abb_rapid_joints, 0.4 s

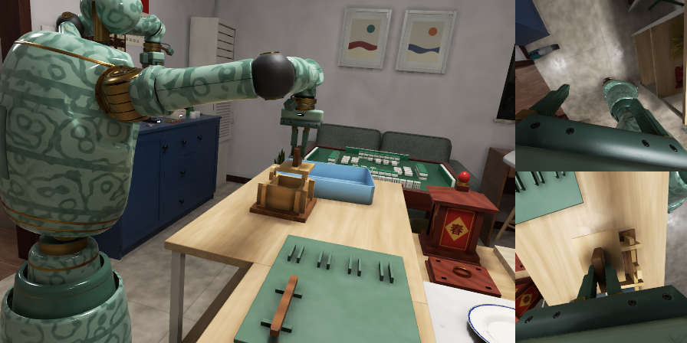R joints 125 56 -107 93 -115 112 -34, 537 -347 198, -1 -2 -100, -53 85 -1, 15. L joints 2 125 30 111 164 -111 70, 410 347 331, 0 0 -100, 0 -100 0, 110. Torso joints 233. Base. Camera -219 -1045 392, 64 73 -25, 76 -64 9
T_ROB_R: MoveAbsJ [124.6,56.1,-107.2,92.7,-114.8,111.6,-33.6], vmax, fine, tool0;
T_ROB_R: g_MoveTo 15.4;
T_ROB_L: MoveAbsJ [2.2,125.0,29.8,111.1,164.0,-111.4,70.4], vmax, fine, tool0;
T_ROB_L: g_MoveTo 110.0;
Set_torso [233.3];
Set_base [0.0,0.0,0.0];

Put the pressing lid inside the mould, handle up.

T_ROB_R: MoveAbsJ [120.6,44.0,-104.3,84.2,-113.1,109.8,-29.1], vmax, fine, tool0;
T_ROB_R: g_MoveTo 0.2;
